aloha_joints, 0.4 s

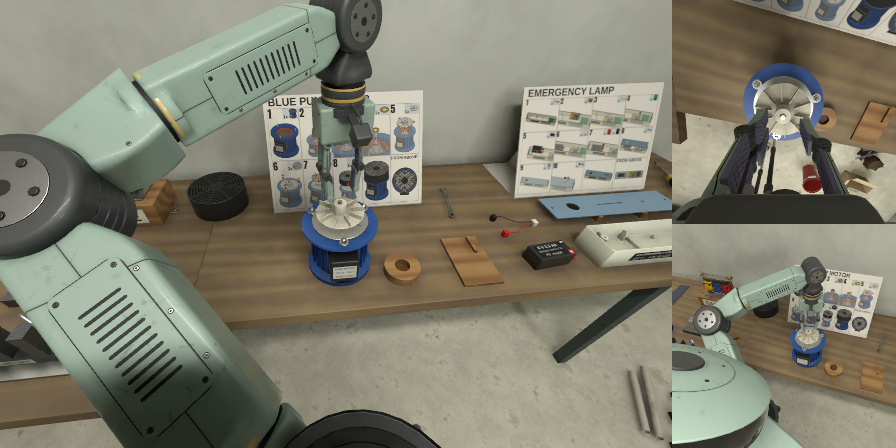R joints -71 115 69 101 61 104 110, 653 103 218, 0 0 -100, 52 -85 0, 40. Torso joints 599. Base. Camera 237 18 514, 71 16 -68, 22 -98 0
[-1.238, 2.009, 1.205, 1.760, 1.062, 1.811, 1.924, 0.33, 0.599, 0.000, 0.000, 0.000]

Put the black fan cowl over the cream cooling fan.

[-1.238, 2.006, 1.208, 1.757, 1.064, 1.810, 1.928, 0.33, 0.599, 0.015, 0.016, 0.050]
